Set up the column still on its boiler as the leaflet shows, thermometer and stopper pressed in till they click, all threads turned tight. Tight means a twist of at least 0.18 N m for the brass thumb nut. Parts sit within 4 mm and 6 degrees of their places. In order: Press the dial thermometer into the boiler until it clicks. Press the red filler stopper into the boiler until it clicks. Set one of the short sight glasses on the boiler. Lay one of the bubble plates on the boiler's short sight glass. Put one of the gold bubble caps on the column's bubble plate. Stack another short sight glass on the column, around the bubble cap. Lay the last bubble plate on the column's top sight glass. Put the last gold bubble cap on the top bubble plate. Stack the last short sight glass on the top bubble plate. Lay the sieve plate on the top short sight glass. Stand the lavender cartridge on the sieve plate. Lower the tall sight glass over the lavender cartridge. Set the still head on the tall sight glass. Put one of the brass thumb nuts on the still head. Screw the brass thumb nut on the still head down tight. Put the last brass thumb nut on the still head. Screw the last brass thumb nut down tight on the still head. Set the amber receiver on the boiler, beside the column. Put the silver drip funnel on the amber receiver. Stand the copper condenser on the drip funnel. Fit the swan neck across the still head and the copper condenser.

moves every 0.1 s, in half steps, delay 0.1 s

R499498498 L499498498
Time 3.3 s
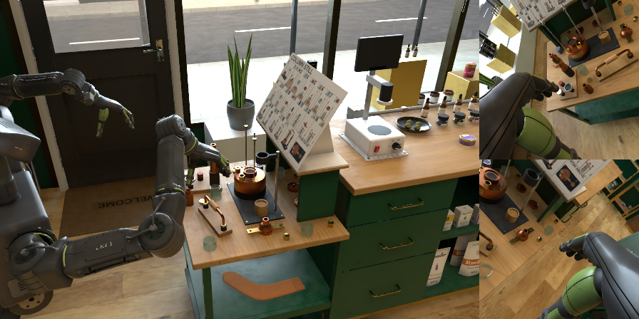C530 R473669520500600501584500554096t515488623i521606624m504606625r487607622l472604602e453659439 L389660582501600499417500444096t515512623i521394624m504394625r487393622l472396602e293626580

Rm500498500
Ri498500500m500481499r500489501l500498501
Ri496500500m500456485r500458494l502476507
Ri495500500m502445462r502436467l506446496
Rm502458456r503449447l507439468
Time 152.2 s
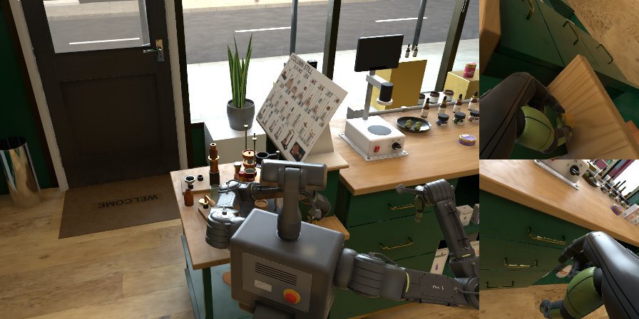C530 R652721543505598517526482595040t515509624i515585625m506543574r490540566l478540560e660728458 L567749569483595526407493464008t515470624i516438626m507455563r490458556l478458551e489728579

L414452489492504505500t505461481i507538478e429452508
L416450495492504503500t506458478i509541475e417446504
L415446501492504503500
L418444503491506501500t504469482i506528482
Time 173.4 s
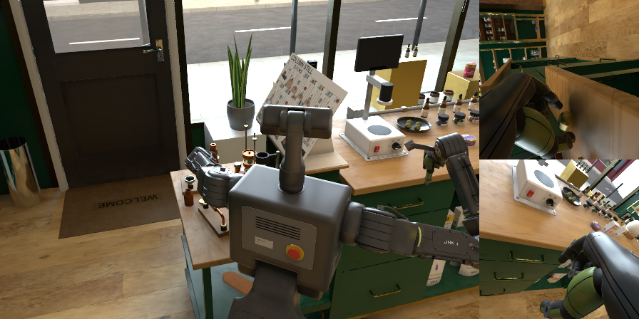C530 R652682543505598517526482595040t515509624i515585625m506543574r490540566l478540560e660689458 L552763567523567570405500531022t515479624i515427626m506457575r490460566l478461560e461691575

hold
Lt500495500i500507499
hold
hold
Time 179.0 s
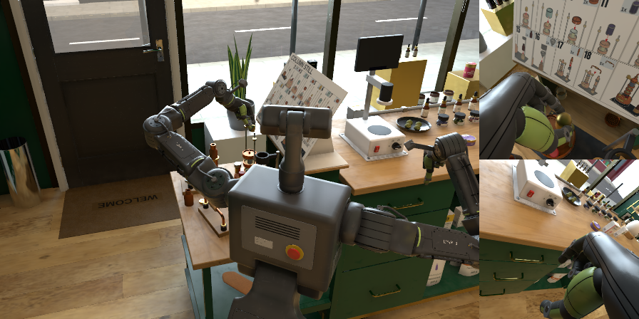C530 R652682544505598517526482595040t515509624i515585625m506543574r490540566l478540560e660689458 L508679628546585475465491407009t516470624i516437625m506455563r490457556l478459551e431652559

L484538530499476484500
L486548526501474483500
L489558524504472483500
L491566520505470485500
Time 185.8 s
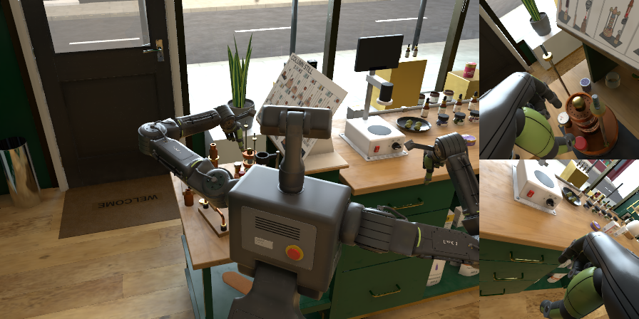C530 R652682543505598517526482595040t515509624i515585625m506543574r490540566l478540560e660689458 L498703628520598503503502400028t515483624i515423625m507456574r490460566l479461560e427655556

L491522456503510534500e502506503
L491526456506512534500e503512505
L492528455507512533500e502506503
L494530454508514531500
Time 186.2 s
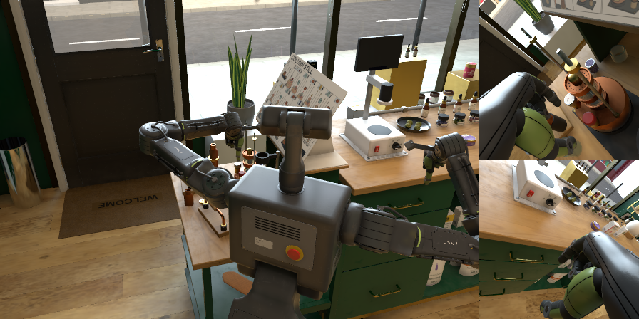C530 R652682543505598517526482595040t515509624i515585625m506543574r490540566l478540560e660689458 L496708619496600506494505400032t515486624i515421625m507456574r490460566l479461560e427656556

L496532453510516530500
L497534454510518527500
L498534456511520524500e496522501
L498528463510518520500e494518499
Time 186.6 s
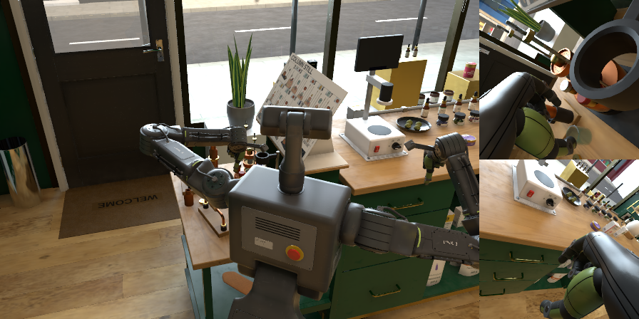C530 R652682543505598517526483595040t515509624i515585625m506543574r490540566l478540560e660689458 L494716610477596515479510403032t515486624i515421625m507456574r490460566l479461560e427659557

L498522471510514515500e494514499
L499512479507510510500e497512499
L500506488
hold
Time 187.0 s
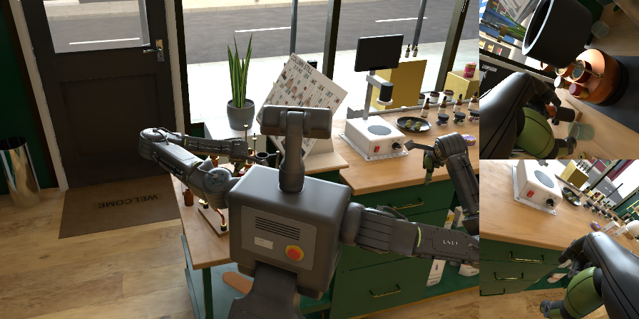C530 R652682543505598517526483595040t515509624i515585625m506543574r490540566l478540560e660689458 L494719606471593522471513405032t515486624i515421625m507456574r490460566l479461560e427661557

L499498498500500500500
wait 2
R499502498
R499508498e500510500 Le499508498
R499514498e501518502 Le498514497
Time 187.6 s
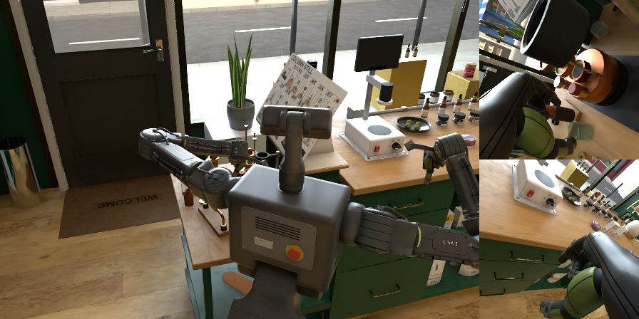C530 R652683544505598517526482595040t515509624i515585625m506543574r490540566l478540560e660690458 L494719606471593522471513405032t515486624i515421625m507456574r490460566l479461560e426662556

R499518498e501522502 Le498518497
R501520497e500524500 Le498520497
R501524497e500528500 Le498522497
R499530498e500532500 Le498526497
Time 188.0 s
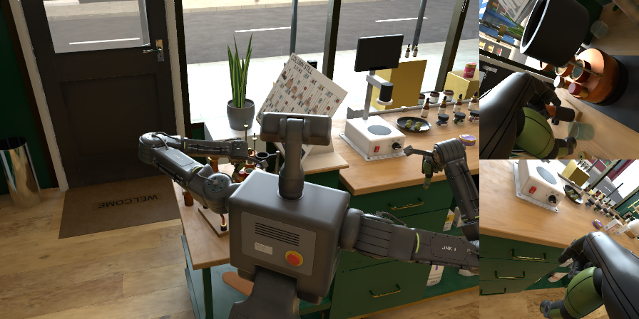C530 R652688543505598517526482595040t515509624i515585625m506543574r490540566l478540560e660695458 L494719606471593522471513405032t515486624i515421625m507456574r490460566l479461560e426666556

R499534498e501536502 L499496498e498528497
R499536498e501540502 Le498530497
R499538498e501542502 Le499530498
R499540498e500542500 Le501532497
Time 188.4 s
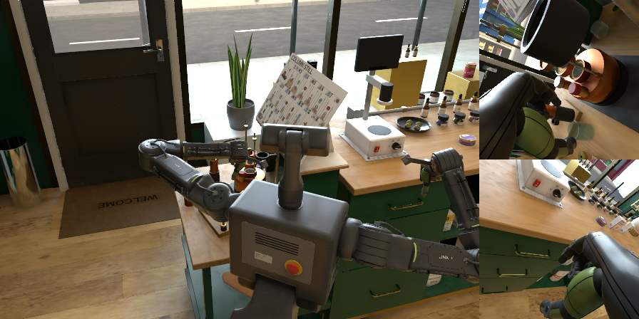C530 R652697543505598517526482595040t515509624i515585625m506543574r490540566l478540560e660704458 L494719606471593522471513405032t515486624i515421625m507456574r490460566l479461560e425673555

R499542498e500544500 Le502532499
R499542498e500544500 L500498500e502532499
R499542498e500544500 Le502532499
R500540500e500544500 Le503532501
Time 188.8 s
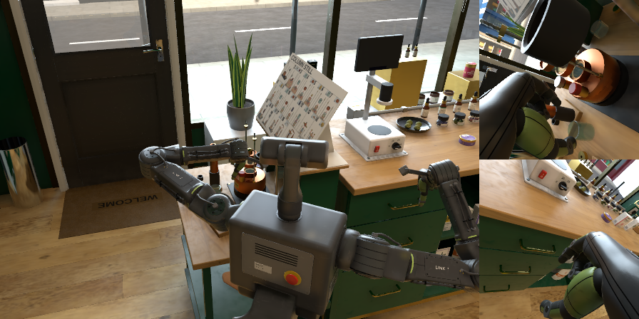C530 R651706543505598517526482595040t515509624i515585625m506543574r490540566l478540560e660713458 L494719606471593522471513405032t515486624i515421625m507456574r490460566l479461560e425680554

R500538500e500540500 Le503528501
R499538498e500540500 Le503526501
R499536498e500540500 Le504526499
R500534500e501536502 L499500498501500502500e504524499
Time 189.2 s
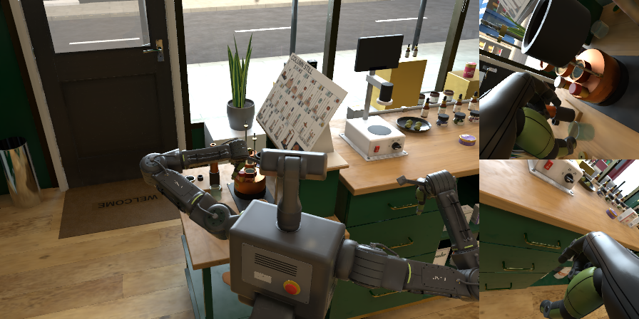C530 R651715543505598517526482595040t515509624i515585625m506543574r490540566l478540560e660722458 L494719606471593522471513405032t515486624i515421625m507456574r490460566l479461560e426686554

R500530500e500532500 Le503520501
R501526497e500528500 Le503518501
R499522498e500524500 L500500500e503516501
R500518500e500518500 Le503514501
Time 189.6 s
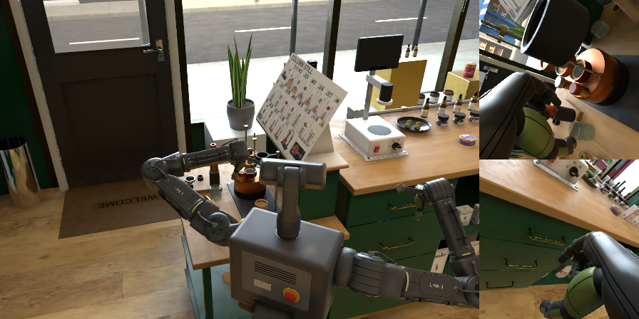C530 R652721543505598517526482595040t515509624i515585625m506543574r490540566l478540560e660728458 L494719606470593522470513405032t515486624i515421625m507456574r490460566l479461560e427690554

R500512500e500512500
R500508500e501506497 L500500500
Re500504500
hold
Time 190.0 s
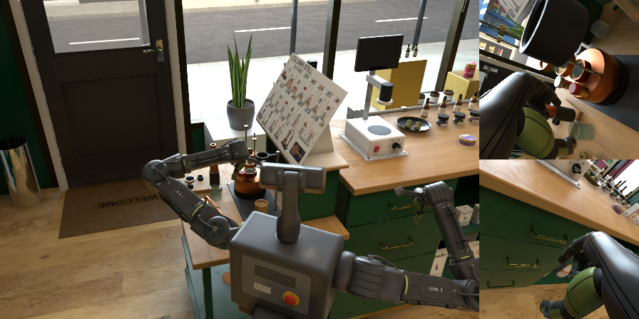C530 R652723543505598517526482595040t515509624i515585625m506543574r490540566l478540560e660730458 L494719606471593522471513405032t515486624i515421625m507456574r490460566l479461560e427691554

hold
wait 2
Le503516508
Le503526512
Le503528512
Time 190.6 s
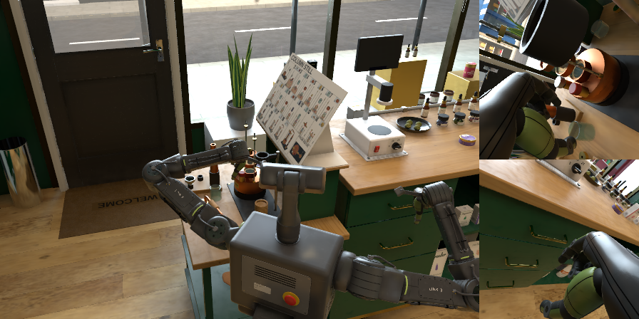C530 R652723543505598517526482595040t515509624i515585625m506543574r490540566l478540560e660730458 L494719606471593522470513405032t515486624i515421625m507456574r490460566l479461560e428694556

Le505524511
Le505524511
Le505526511
Le507522510
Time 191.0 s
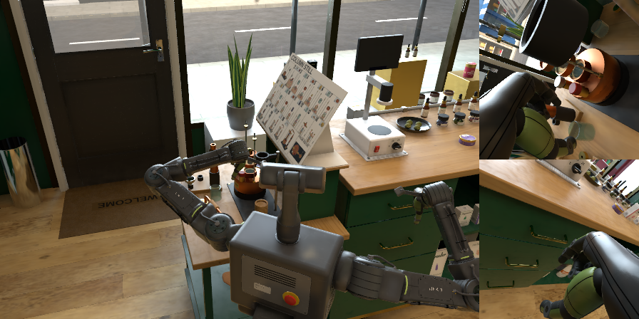C530 R652723543505598517526482595040t515509624i515585625m506543574r490540566l478540560e660730458 L494719606471593522470513405032t515486624i515421625m507456574r490460566l479461560e429699558

L500498500e507522510
Le508526512
Le510526512
Le510528512
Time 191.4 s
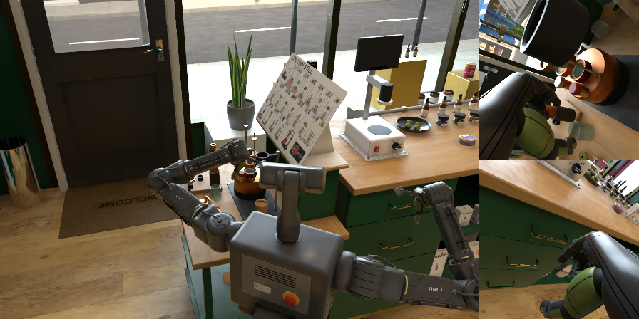C530 R652723543505598517526482595040t515509624i515585625m506543574r490540566l478540560e660730458 L494719606471593522470513405032t515486624i515421625m507456574r490460566l479461560e430705561

Le510528512
Le510526512
hold
hold
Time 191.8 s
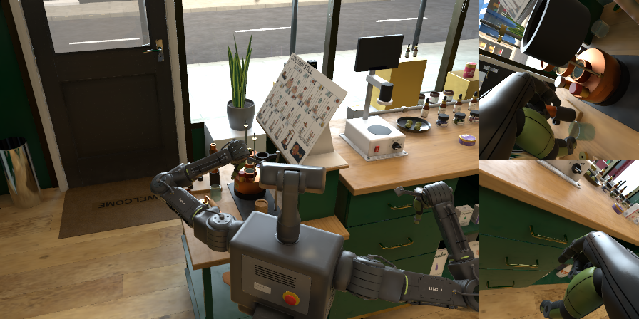C530 R652723543505598517526482595040t515509624i515585625m506543574r490540566l478540560e660730458 L494719606471593522470513405032t515486624i515421625m507456574r490460566l479461560e432710563

hold
hold
L508524497501498494500
L520550494503494491500
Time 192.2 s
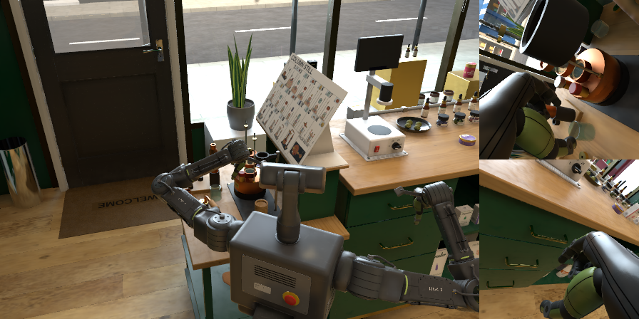C530 R652723543505598517526482595040t515509624i515585625m506543574r490540566l478540560e660730458 L495721606472593522471514405032t515486624i515421625m507456574r490460566l479461560e432710562

L534566494506494487500
L547568496507498486500
L563558502513502487500
L575544509520506487500
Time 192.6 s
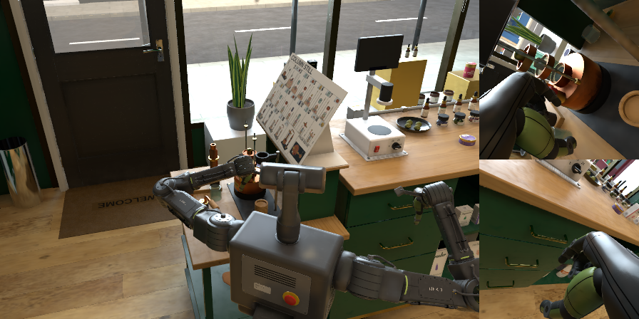C530 R651723543505598517526482595040t515509624i515585625m506543574r490540566l478540560e660730458 L505735606480594528475522406032t515486624i515421625m507456574r490460566l479461560e434716564

L570524516526512488500
L556508523528516489500
L537496524528516491500
L526492521524516494500
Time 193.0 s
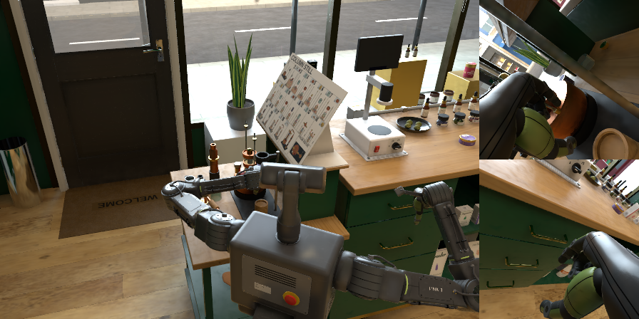C530 R652723543505598517526482595040t515509624i515585625m506543574r490540566l478540560e660730458 L518738612491588547468542415032t515486624i515421625m507456574r490460566l479461560e439721567

R499498498 L516492518519514497500
L511494514515510497500
L505496508509506499500
hold
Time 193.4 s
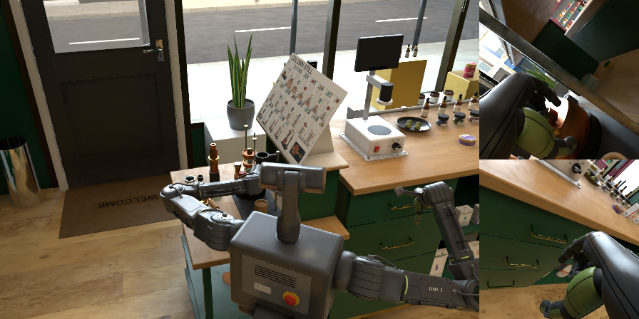C530 R652723543505598517526482595040t515509624i515585625m506543574r490540566l478540560e660730458 L521737615496582557463552423032t515486624i515421625m507456574r490460566l479461560e437722565

L500498500502500499500
L499498498
hold
L500496500
L507494507509506499500
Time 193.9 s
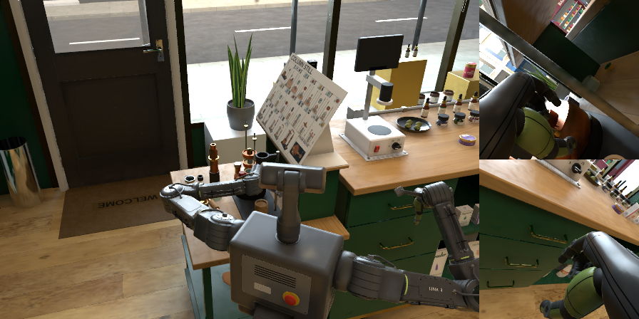C530 R652723543505598517526482595040t515509624i515585625m506543574r490540566l478540560e660730458 L521737615496582557463552423032t515486624i515421625m507456574r490460566l479461560e437722565

L515488516516514499500
L519486521521516499500
L520486523522518500500
L520486527522518500500
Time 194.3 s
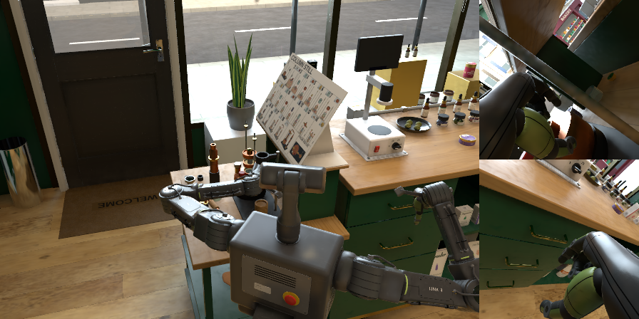C530 R652723543505598517526482595040t515509624i515585625m506543574r490540566l478540560e660730458 L525734619503574567457561434032t515486624i515421625m507456574r490460566l479461560e436723564

L521486532521518503500
L521486532519520504500
L522488534519520504500
L522490534520518506500
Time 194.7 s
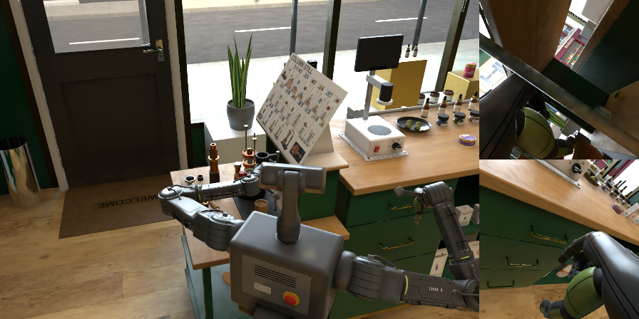C530 R652723543505598517526482595040t515509624i515585625m506543574r490540566l478540560e660730458 L530731627511564576446568450032t515486624i515421625m507456574r490460566l479461560e436724564

L525492534520518509500
L526494533520520513500e510498508
L528498532521520515500e514498510
L526502529519518519500
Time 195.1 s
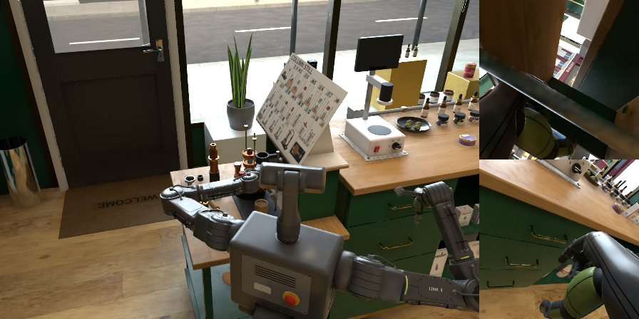C530 R652723543505598517526482595040t515509624i515585625m506543574r490540566l478540560e660730458 L536730635517553583435569469032t515486624i515421625m507456574r490460566l479461560e438724565

L524506522519516521500
L521504517517512522500
L517508515514510525500
L511506514512508526500
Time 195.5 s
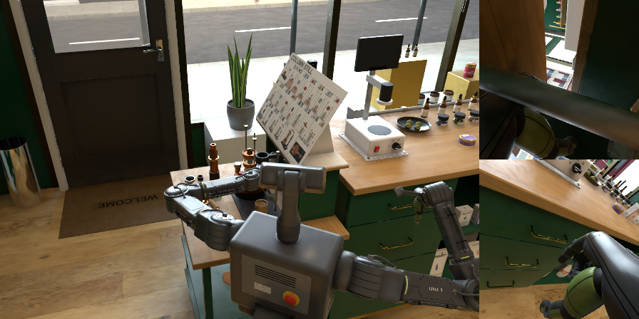C530 R652723543505598517526482595040t515509624i515585625m506543574r490540566l478540560e660730458 L541731640518545587422560485032t515486624i515421625m507456574r490460566l479461560e441724568

L508506512512506526500
L504504509511504524500
L501504509508502523500
L501502509507500522500
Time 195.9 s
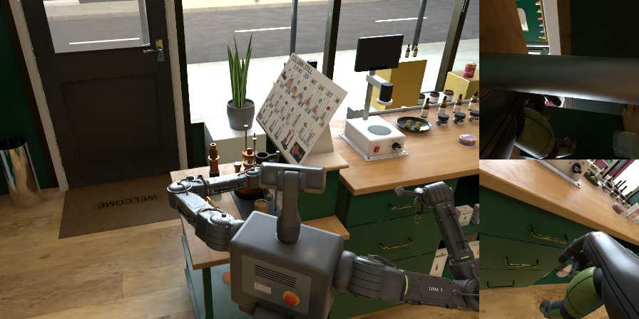C530 R652723543505598517526482595040t515509624i515585625m506543574r490540566l478540560e660730458 L542732643514541590411545493032t515486624i515421625m507456574r490460566l479461560e443720570

L499502510509500521500
L499502510508500519500
L499502510506500517500
L500500512507498515500
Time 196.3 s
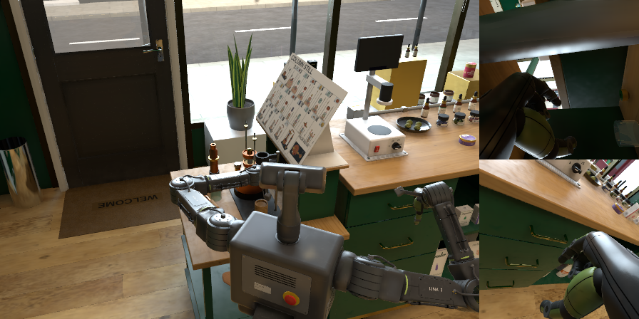C530 R652723543505598517526482595040t515509624i515585625m506543574r490540566l478540560e660730458 L542733645508538592406533495032t515486624i515421625m507456574r490460566l479461560e445717571

L500500514506498513500
L500500514506498513500
L501500516505498511500t501501500i500499500
L502498518505496511500
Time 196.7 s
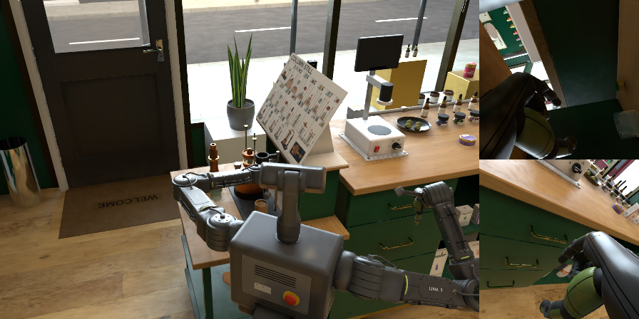C530 R652723543505598517526482595040t515509624i515585625m506543574r490540566l478540560e660730458 L542734649503533594402522495032t515486624i515421625m507456574r490460566l479461560e448715573

L501500521505496511500t500502500i500498500
L501500521505496508500e518486510
L501502523505496508500t500502500i500498500e521490510
L504504528504494509500
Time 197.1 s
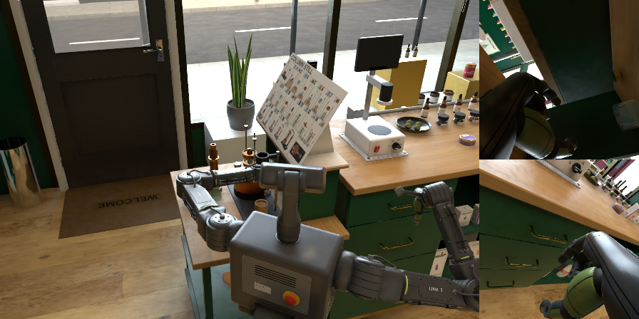C530 R652723543505598517526482595040t515509624i515585625m506543574r490540566l478540560e660730458 L543734654497530595401515493035t515487624i515419625m507456574r490460566l479461560e452713575

L505508533503492508500t500505500i500495500
L505510537502490506500
L507516543500488507500
L509520544494484506500
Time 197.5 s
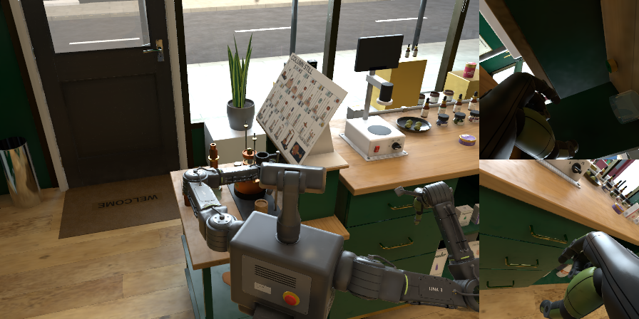C530 R652723543505598517526482595040t515509624i515585625m506543574r490540566l478540560e660730458 L544736662489528595401509486041t515492624i515415625m507456574r490460566l479461560e459713578

L512524540489482505500
L512526533485480503500
L509530525483480499500
L505532516483482499500
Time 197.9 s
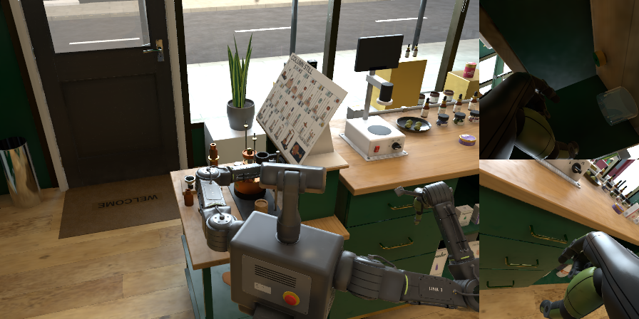C530 R652723543505598517526482595040t515509624i515585625m506543574r490540566l478540560e660730458 L546743670476536590404504473042t515492624i515414625m507456574r490460566l479461560e471713581

L500532507484486498500
L499520503492492498500
hold
L497498499
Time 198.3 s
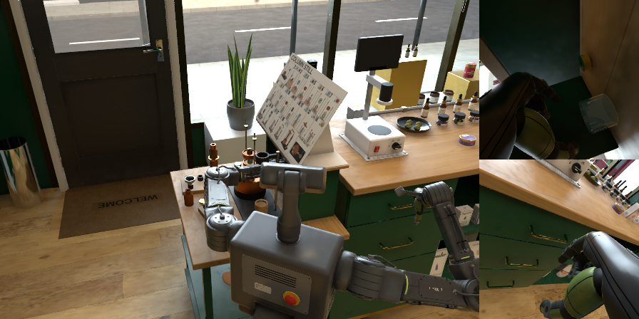C530 R652723543505598517526482595040t515509624i515585625m506543574r490540566l478540560e660730458 L546749671469544584407502464042t515492624i515414625m507456574r490460566l479461560e476714581

hold
L497502499
L494522502494494499500
L491542504489490498500
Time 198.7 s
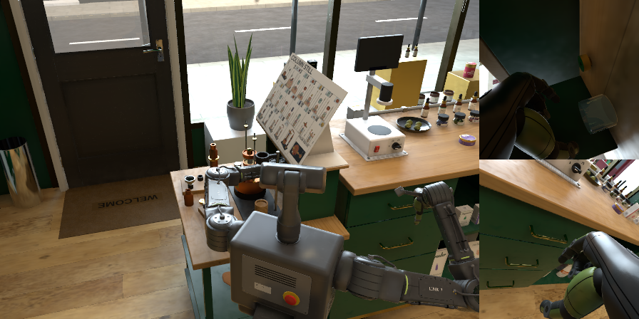C530 R652723543505598517526482595040t515509624i515585625m506543574r490540566l478540560e660730458 L546749672468544584407502464042t515492624i515414625m507456574r490460566l479461560e476715581

L493546504489490498500e523510502
L495538503492490498500
L496520501494494499500
hold
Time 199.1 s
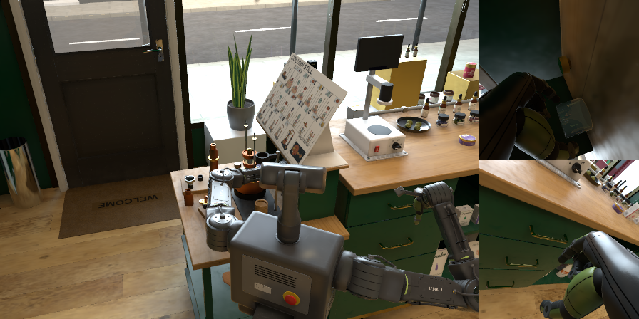C530 R652723543505598517526482595040t515509624i515585625m506543574r490540566l478540560e660730458 L544758672463550578410500457042t515492624i515414625m507456574r490460566l479461560e480717581

hold
Lt500493500i500506500
hold
Li500506500
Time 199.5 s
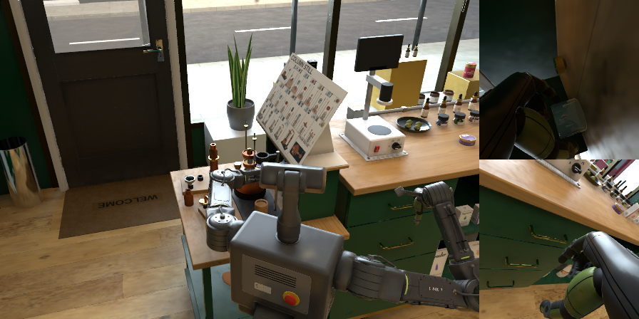C530 R652723543505598517526482595040t515509624i515585625m506543574r490540566l478540560e660730458 L544759672463551577410500456035t515488624i515418625m507456574r490460566l479461560e480717581

Lt500496500i500505500
Li500505500
Lt500497500i500505500
Lt500501500i500501500
